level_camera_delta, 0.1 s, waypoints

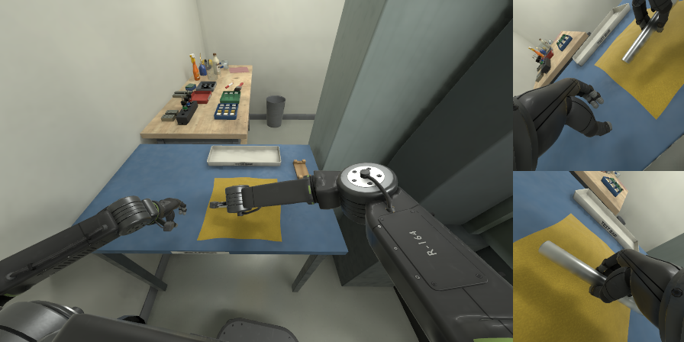R -55 553 374, 0 100 0, 6 0 100, 8, tips 12 30 104, 19 51 105, 4 49 104, -9 36 47, -18 35 43. L -267 529 305, 0 100 0, -16 0 -99, 34, tips 13 -16 105, 20 -63 105, 5 -63 105, -8 -33 55, -18 -33 50. Base. Camera 605, 0 70 71, 100 0 0

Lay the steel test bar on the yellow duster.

R500498501500500500493t503521491i498486494m501492496r500500500l501499501 L500500501500500500499t500500500i500500500m500500500r500500501l500500500 B500500500
